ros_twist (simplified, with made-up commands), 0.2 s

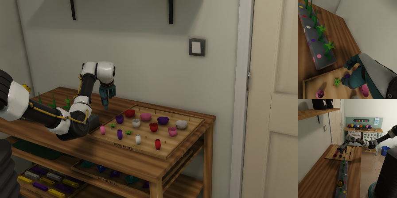R 600 -381 125, 0 0 -100, 98 21 0, 31, tips 15 24 124, 23 70 126, 6 70 125, -10 40 66, -21 39 59. Base. Camera -790 -646 693, 93 4 -37, 2 -100 -5

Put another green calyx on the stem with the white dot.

twist: {linear: {x: -0.020, y: -0.068, z: -0.146}, angular: {x: 0.01, y: 0.02, z: 0.17}}
gripper: {position: 0.031}
thumb: {thumb_x: 0.000, thumb_y: 0.000, thumb_z: 0.000}
index: {index_x: 0.000, index_y: 0.000, index_z: 0.000}
middle: {middle_x: 0.000, middle_y: 0.000, middle_z: 0.000}
ring: {ring_x: 0.000, ring_y: 0.000, ring_z: 0.000}
little: {little_x: 0.000, little_y: 0.000, little_z: 0.000}
cmd_vel: {linear: {x: 0.000, y: 0.000}, angular: {z: 0.00}}
